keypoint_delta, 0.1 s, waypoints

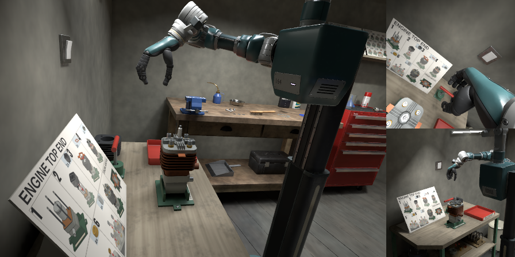R -108 80 696, 1 100 0, -95 1 -30, 46, tips 15 17 124, 21 78 126, 4 77 125, -12 77 122, -27 78 109. Base. Camera 1265, 4 30 95, 99 -12 0

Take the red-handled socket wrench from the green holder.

R474544512488500496510499502t501506499i500495499m500497500r500497500l500498500 B499499500
